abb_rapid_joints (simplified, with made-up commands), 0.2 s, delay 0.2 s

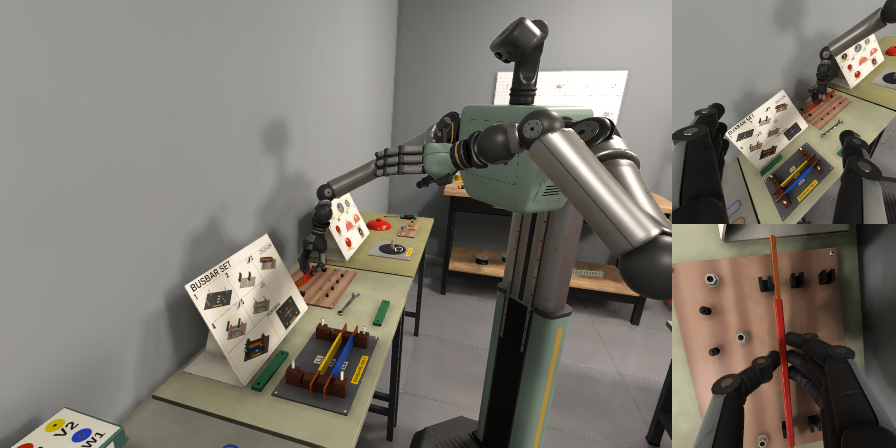R joints 21 66 -41 78 -53 -9 127, 499 -499 904, 27 14 -95, 72 -69 10, 2, tips 0 -11 144, 23 9 146, 0 9 147, -23 8 147. L joints 42 52 -14 144 -65 0 162, 435 45 1381, 37 -85 -37, -89 -21 -42, 126, tips 0 76 145, 23 -74 147, 0 -74 147, -23 -74 147. Torso joints 933. Base. Camera 906 837 1548, -34 -89 -31, -93 36 1
T_ROB_R: MoveAbsJ [21.1,66.0,-40.6,78.5,-52.7,-9.2,126.6], v10, fine, tool0;
T_ROB_R: g_MoveTo 2.1;
T_ROB_R: Set_thumb [0.0,-11.1,144.2];
T_ROB_R: Set_index [23.0,9.3,145.7];
T_ROB_R: Set_middle [0.0,8.7,146.7];
T_ROB_R: Set_ring [-23.0,8.3,146.6];
T_ROB_L: MoveAbsJ [42.0,51.9,-13.7,144.3,-64.8,-0.2,162.3], v10, fine, tool0;
T_ROB_L: g_MoveTo 126.1;
T_ROB_L: Set_thumb [0.0,75.7,144.9];
T_ROB_L: Set_index [23.0,-74.1,146.5];
T_ROB_L: Set_middle [0.0,-74.1,146.5];
T_ROB_L: Set_ring [-23.0,-74.1,146.5];
Set_torso [933.1];
Set_base [0.0,0.0,0.0];

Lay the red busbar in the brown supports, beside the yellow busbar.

T_ROB_R: MoveAbsJ [20.0,75.3,-38.2,91.7,-56.1,-7.8,136.2], v300, fine, tool0;
T_ROB_R: g_MoveTo 0.0;
T_ROB_R: Set_thumb [0.0,7.7,134.0];
T_ROB_R: Set_index [23.0,0.2,141.8];
T_ROB_R: Set_middle [0.0,-2.9,141.7];
T_ROB_R: Set_ring [-23.0,-2.1,142.2];
T_ROB_L: MoveAbsJ [42.0,52.0,-13.7,144.4,-64.8,-0.2,162.4], v10, fine, tool0;
